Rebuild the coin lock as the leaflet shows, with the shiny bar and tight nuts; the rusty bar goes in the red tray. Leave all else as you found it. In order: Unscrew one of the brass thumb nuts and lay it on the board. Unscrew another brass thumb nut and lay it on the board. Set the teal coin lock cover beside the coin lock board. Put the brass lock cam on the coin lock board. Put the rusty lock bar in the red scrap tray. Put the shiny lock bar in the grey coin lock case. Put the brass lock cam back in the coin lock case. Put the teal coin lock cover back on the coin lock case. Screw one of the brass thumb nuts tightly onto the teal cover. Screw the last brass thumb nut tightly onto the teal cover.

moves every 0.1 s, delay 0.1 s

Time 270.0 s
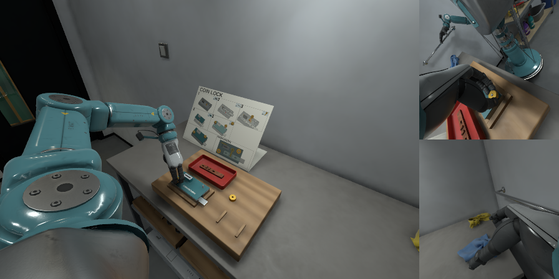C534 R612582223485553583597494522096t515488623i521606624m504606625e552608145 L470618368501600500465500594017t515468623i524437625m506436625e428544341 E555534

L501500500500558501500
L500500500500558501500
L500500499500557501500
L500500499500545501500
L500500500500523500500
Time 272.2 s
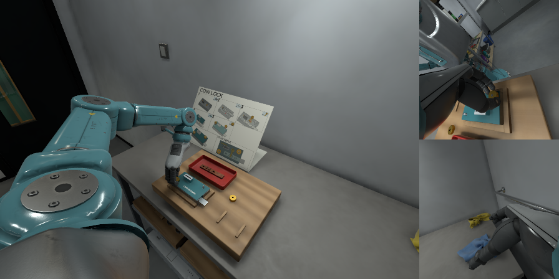C534 R612583223485553583597494522096t515488623i521606624m504606625e552608145 L471619368500600500517500598021t520471624i524435625m506434625e435546345 E555534

Lt496501500i499499500m501500500
L501501500500503500500t500488496i499504498m500505497
L501501500500511500500t502477491i498509497m500510495
L500500500500522500500t503470487i498513495m499514493
L500500499500537500500t504469486i498514495m499515493
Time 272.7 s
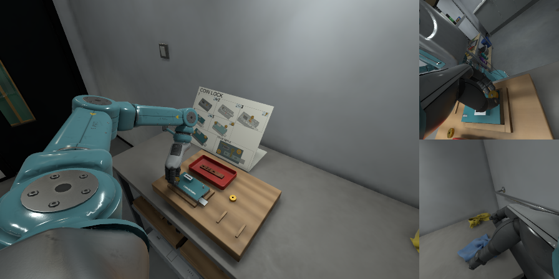C534 R612583223485553583597494522096t515488623i521606624m504606625e552608145 L471619368500600500529500596017t517468624i524437625m506436625e436546345 E555534

L500500499500546500500t503468485i498516494m499516493
L500499500500533500500t500468486
Lt497469486i497517494m500513494
Lt495470486
Lt493474489i497515495m501511495
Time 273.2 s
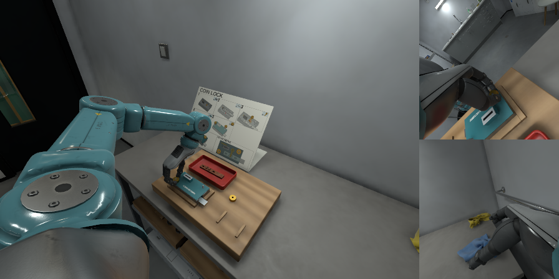C534 R612583223484553583597494522096t515488623i521606624m504606625e551608145 L471619368500600499571500570013t524466623i524436625m505439624e438547346 E555534

Lt492476490i498514495m501510495
Lt496488496i499508498m501505498
Lt501500500i499500500m500501500
Lt500501500i499499500m500499500
Lt500501500i499498500m500498500
L500494500t499501500i500498500m500497500
L501484499500498500500t500502500i500497500m500497500
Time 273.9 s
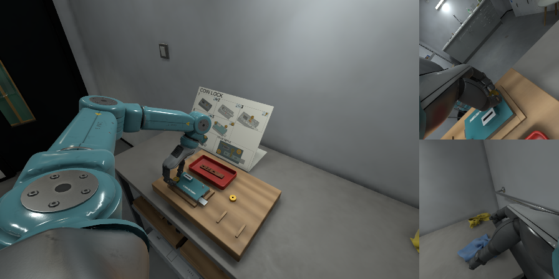C534 R612583223484553583597494522096t515488623i521606624m504606625e551608145 L471618368500600500571500571019t524469624i524434625m505436625e438547346 E555534

L510482497500487500500t496507500i500496500m500494500
L522489493500470500500t494507500m501495500
L532496491500458500500t493505500i500499500
L536499489500453500500m501499500
L537500489500451500500t497501500
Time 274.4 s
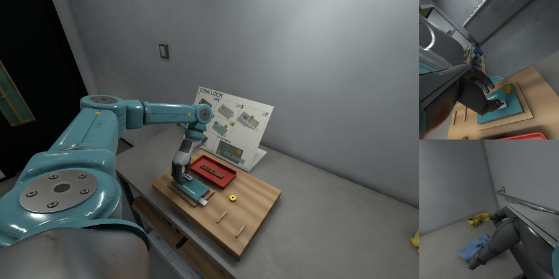C534 R612583223484553583597494522096t515488623i521606624m504606625e551608145 L483613364500600501524500597030t517475624i524430625m505431625e440546346 E555534

L537500488500450500500m501499500
L537500489500450499500
L537500488500450499500t499501500
L537500488500450499500
L537500488500450499500
